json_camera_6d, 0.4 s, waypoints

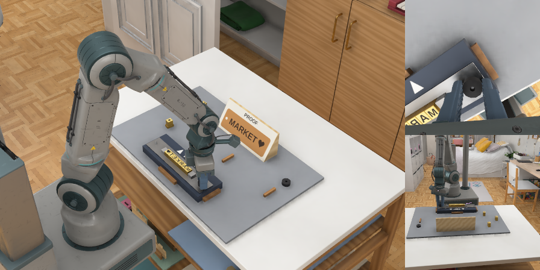R 0 128 1616, 1 74 67, 17 66 -73, 24. Camera 1218, 0 -75 -66
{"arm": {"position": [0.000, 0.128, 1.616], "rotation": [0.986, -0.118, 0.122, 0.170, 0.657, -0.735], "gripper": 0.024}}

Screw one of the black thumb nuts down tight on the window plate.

{"arm": {"position": [0.001, 0.128, 1.616], "rotation": [0.724, 0.456, -0.516, -0.689, 0.480, -0.542], "gripper": 0.000}}
